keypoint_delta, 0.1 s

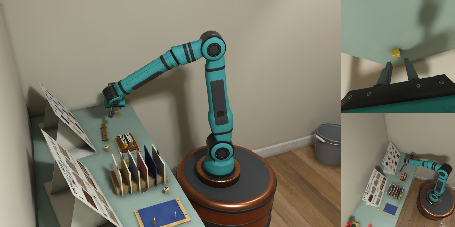R -313 916 1648, -7 72 69, -100 0 -10, 34. Camera 960, 0 50 86, 100 1 0

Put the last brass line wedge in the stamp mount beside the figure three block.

R500515500506500500497501500
